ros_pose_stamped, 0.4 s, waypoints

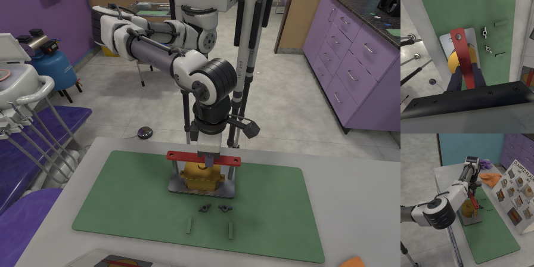R 690 232 152, 0 0 -100, 95 30 0, 24. Base. Camera 965 336 565, -61 -29 -74, -41 91 -1
pose: {position: {x: 0.6904, y: 0.2322, z: 0.1519}, orientation: {x: 0.591, y: 0.807, z: 0.000, w: 0.001}}
gripper: {position: 0.0237}
base: {forward: 0.0000, left: 0.0000, turn_left: 0.000}

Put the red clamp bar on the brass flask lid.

pose: {position: {x: 0.6729, y: 0.2218, z: 0.1479}, orientation: {x: 0.590, y: 0.807, z: -0.002, w: -0.001}}
gripper: {position: 0.0146}
base: {forward: 0.0000, left: -0.0002, turn_left: 0.000}
